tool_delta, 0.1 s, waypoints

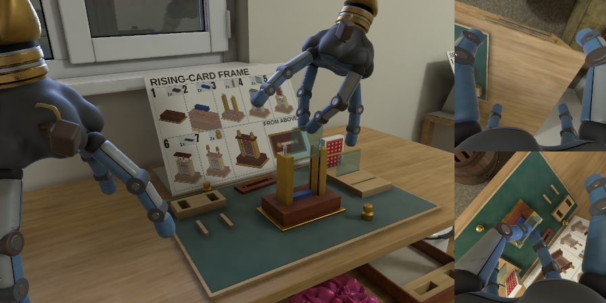R 144 177 607, -42 89 -20, -43 0 90, 0, tips 0 -10 179, 121 0 174, 0 8 180, -121 0 174. L -192 221 343, 8 100 6, -5 7 -100, 195, tips 0 110 179, 110 0 179, 0 -110 179, -110 0 179. Base. Camera 1127, -2 35 94, 100 5 0

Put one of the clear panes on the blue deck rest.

R493500511500502500500t500506497i500500500m500491495r500500500 L500500500500500501500 B500500500
